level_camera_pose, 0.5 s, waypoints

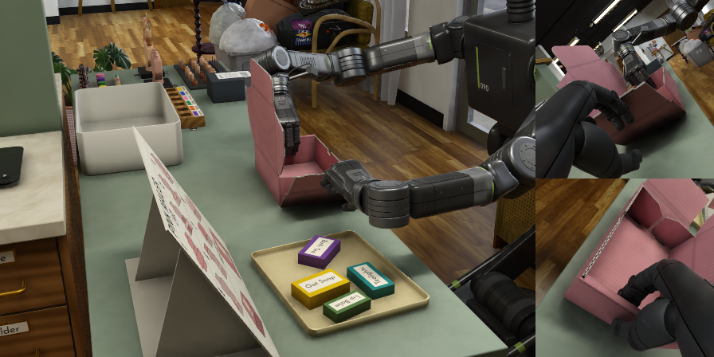R 35 594 1577, -2 100 5, 24 5 -97, 7, tips 15 35 124, 24 58 125, 7 57 125, -10 41 61, -21 39 56. L 134 564 1230, -22 74 63, 25 67 -70, 31, tips 15 -23 124, 24 -70 125, 7 -70 125, -10 -40 66, -21 -39 59. Base. Camera 636, -1 39 92, 100 3 0
R509648644498600505524505403007t500500500i500500500m500500500r500500500l500500500 L534641558478574563525567430031t500500500i500500500m500500500r500500500l500500500 B500500500

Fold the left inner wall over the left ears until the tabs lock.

R509649644499600505524505403004t499502500i500499499m500499500l500500501 L527631575477567570521574436032t499500500l500500499
